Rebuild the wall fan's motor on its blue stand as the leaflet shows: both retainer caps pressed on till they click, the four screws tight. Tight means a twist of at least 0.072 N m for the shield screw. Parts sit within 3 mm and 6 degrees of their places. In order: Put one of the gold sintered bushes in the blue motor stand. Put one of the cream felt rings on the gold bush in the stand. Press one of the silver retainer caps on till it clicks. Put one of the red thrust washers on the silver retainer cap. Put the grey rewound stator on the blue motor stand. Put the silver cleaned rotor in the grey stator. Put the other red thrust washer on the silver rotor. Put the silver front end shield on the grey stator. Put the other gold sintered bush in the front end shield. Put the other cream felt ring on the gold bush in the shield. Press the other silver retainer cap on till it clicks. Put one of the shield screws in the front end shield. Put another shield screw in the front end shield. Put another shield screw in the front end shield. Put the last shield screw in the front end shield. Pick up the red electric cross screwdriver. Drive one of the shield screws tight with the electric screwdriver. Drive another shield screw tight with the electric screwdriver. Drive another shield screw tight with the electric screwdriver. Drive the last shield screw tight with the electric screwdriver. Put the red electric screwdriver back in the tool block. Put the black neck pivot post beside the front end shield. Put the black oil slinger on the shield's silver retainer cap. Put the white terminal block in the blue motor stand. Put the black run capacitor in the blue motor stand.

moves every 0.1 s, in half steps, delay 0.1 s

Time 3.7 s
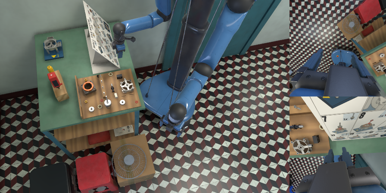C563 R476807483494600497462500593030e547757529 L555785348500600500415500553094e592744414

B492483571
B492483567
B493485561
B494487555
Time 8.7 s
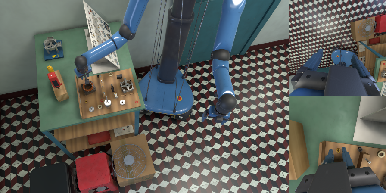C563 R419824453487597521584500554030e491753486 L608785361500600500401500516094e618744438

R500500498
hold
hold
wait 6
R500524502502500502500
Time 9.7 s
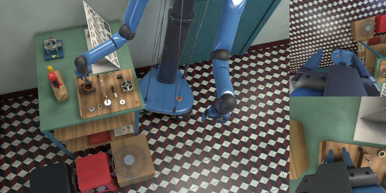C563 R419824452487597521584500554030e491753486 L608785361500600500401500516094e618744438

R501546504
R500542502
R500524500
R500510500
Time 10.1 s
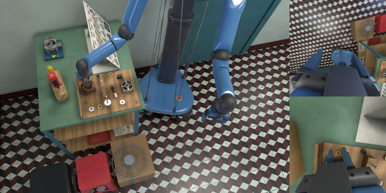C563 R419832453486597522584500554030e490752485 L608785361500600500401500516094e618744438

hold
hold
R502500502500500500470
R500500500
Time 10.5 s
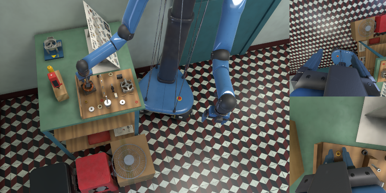C563 R419833453486597522584500554030e489752485 L608785361500600500401500516094e618744438

hold
hold
hold
hold
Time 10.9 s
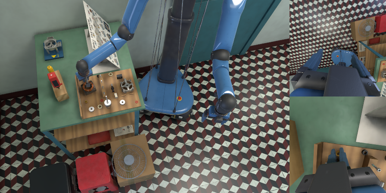C563 R419833453486597522584500554014e489752485 L608785361500600500401500516094e618744438

hold
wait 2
R500486502
R498468500
R486446498
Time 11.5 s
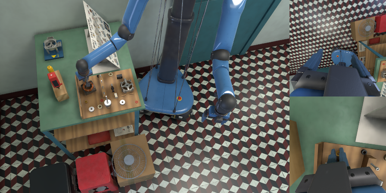C563 R419829453486597522584500554014e490753485 L608785361500600500401500516094e618744438

R472428501
R457418509500494500500
R447418521500486500500
R437426535500480500500
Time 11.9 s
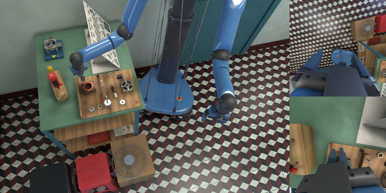C563 R410812455485597520581501558014e487752486 L608785361500600500401500516094e618744438

R433438548502474500500
R431452558502470500500
R430462564500466500500
R431470570500464500500
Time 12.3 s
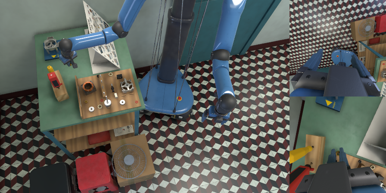C563 R397802465482597518569500573014e481750487 L608785361500600500401500516094e618744438

R431476574500464502500
R433482574500464502500
R434484576500462502500
R434488576502464500500
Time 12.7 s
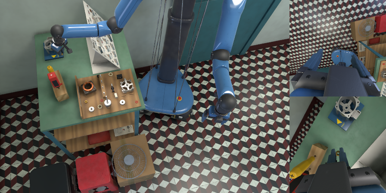C563 R380797483476597511543500591014e472746495 L608785361500600500401500516094e618744438

R434490578502464500500
R436488578500466502500
R436490580500468502500
R436490580500472500500
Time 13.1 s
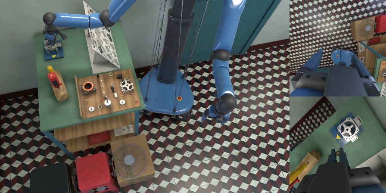C563 R365795501474597505518500598014e460739502 L608785361500600500401500516094e618744438

R440490577500478500500
R450492563500486502500
R463494545
R482496523
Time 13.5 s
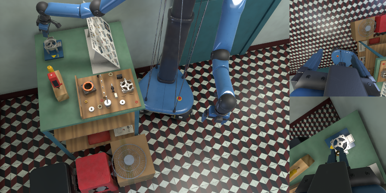C563 R355794514474597502506500600014e451730508 L608785361500600500401500516094e618744438

R495498507500500500500
hold
hold
hold
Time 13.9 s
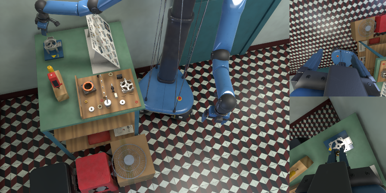C563 R353793516474597502506500600014e448727510 L608785361500600500401500516094e618744438

hold
R500504500 L500504500
R500516500e500518500 L500516500e500516500
R500530500e502536500 L500532500e500536500
R502544500e500544500 L500546500e500544502
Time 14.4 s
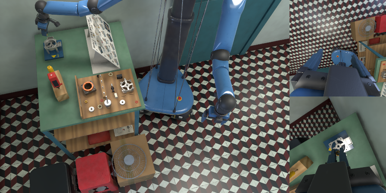C563 R353796516474597502506500600014e448731510 L608788361500600500401500516094e618748438

R500552498e498538500 L500552500e500542502
R500548500e498538500 L500546500e500540502
R500538500e500540500 L500538502e500540500
R500536502e500540500 L500536502e500540500
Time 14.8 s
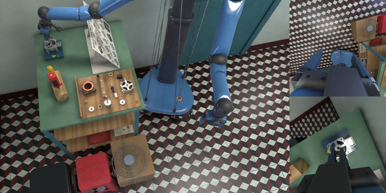C563 R353806515474597502506500600014e448737510 L608798361500600500401500516094e618755438

R500532500e502542500 L502534500e500540500
R500520500e502538500 L502520500e500532498
L500506500
hold
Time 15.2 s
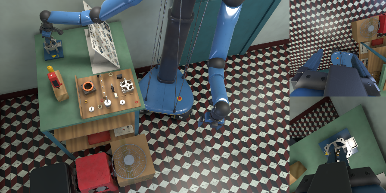C563 R353813515474596502506500600014e448746510 L608804361500600500401500516094e618763438

hold
hold
hold
hold
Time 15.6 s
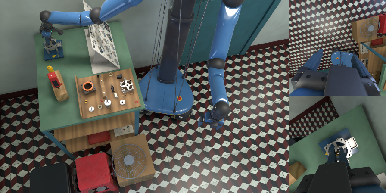C563 R353813516474597502506500600014e448746510 L608804361500600500401500516094e618763438

hold
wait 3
R500526500
R500550498
R502542498
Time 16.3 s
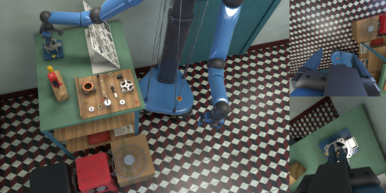C563 R353816515474597502506500600014e447744510 L608804361500600500401500516094e618763438

R500524498
R500510500
hold
hold
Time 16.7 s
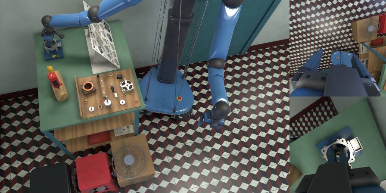C563 R353821515474597502506500600014e446743509 L608804361500600500401500516094e618763438

hold
R500500500500500500510
R500500500500500500509
hold
hold
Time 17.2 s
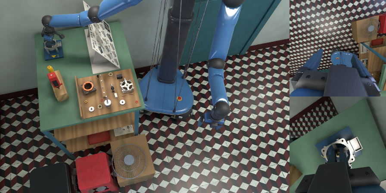C563 R353821515474597502506500600021e446743510 L608804361500600500401500516094e618763438

hold
hold
R500496500
R500476500
R499454496
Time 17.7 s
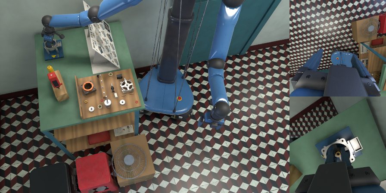C563 R353820515474597502506500600023e447744509 L608804361500600500401500516094e618763438

R499438470500502500500
R499434443500506500500
R500434427500510500500
R503434422500514498500
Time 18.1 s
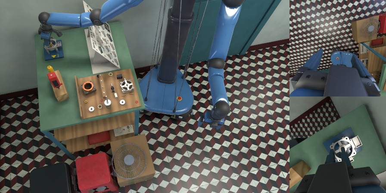C563 R353807507473596503509500600023e449747504 L608804361500600500401500516094e618763438

R507436420500516500500
R513436421500516500500
R521438419498518500500
R525438419498518502518
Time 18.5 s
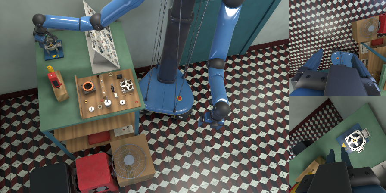C563 R355794491474596505520500598023e449747497 L608804361500600500401500516094e618763438

R531444418498518502500
R537448419498520502500
R543452420498520502500
R548456421497520505500
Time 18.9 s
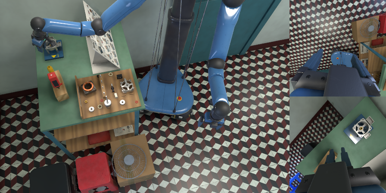C563 R363780471473596508536502593029e453748485 L608804361500600500401500516094e618763438

R556462424497522505500
R565470428497522505500
R574482435495522505500
R584498441493522505500
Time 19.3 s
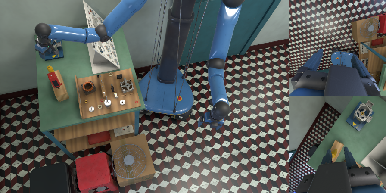C563 R376772454470595510550506586041e460753477 L608804361500600500401500516094e618763438

R588518455493522505500
R590536469491522506500
R588548481490522504500
R587556489492522503500
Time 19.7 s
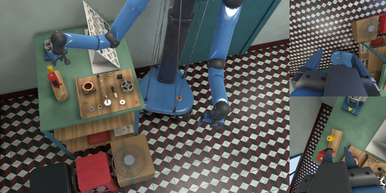C563 R396778445467594510564515575041e475763477 L608805361500600500401500516094e618763438

R586558494492522501500
R587560498492520499500
R586560504494520499500
R587560510495520497500
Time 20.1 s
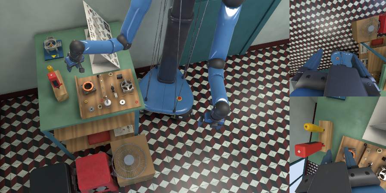C563 R415790444468594509575520563041e492772484 L608804361500600500401500516094e618763438

R586560518497520494500
R585560524499520492500
R584562531500518488500
R583560537504518487500
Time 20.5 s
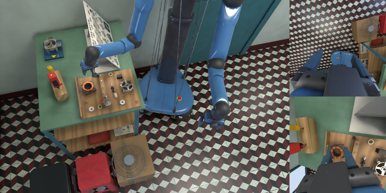C563 R434804448473596512585517550041e505777493 L608804361500600500401500516094e618763438

R580558543506516487500
R577558548508516485500
R571556551508514487500
R563548550508512488500
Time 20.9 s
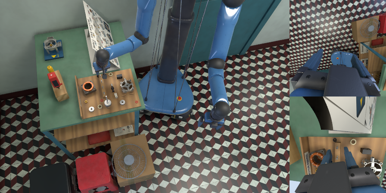C563 R450816456484597518591507541041e513778501 L608804361500600500401500516094e618763438

R545534539505508491500
R526522524501504496500
R512510512
hold
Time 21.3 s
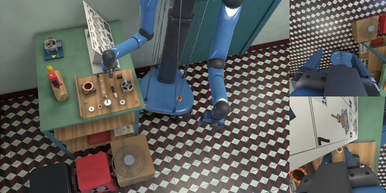C563 R460824465491597523594501535041e520778508 L608804361500600500401500516094e618763438

hold
hold
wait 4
R500530500502502500500
R500556500
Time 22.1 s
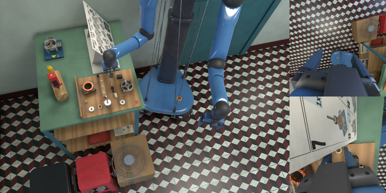C563 R460825465491597523594500535041e521778508 L608804361500600500401500516094e618763438

R502548500
R502526500
R500510500
hold
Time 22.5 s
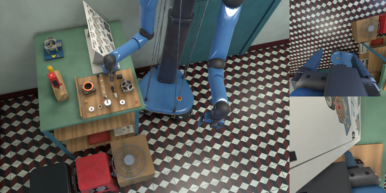C563 R460834465491597524594500534041e521778509 L608804361500600500401500516094e618763438

hold
R500500500500500500484
hold
hold
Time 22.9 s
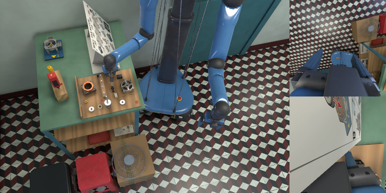C563 R460834465491597524594500534041e521778509 L608804361500600500401500516094e618763438

hold
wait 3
R500500502500500500497
R500498502500500500496
R500498502500500500508
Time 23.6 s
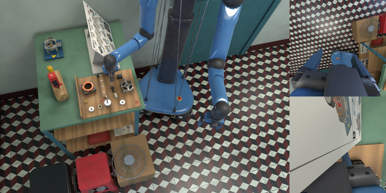C563 R460834465491597524594500534026e521778509 L608804361500600500401500516094e618763438

R500500502500500500490
hold
R500500500
hold
hold
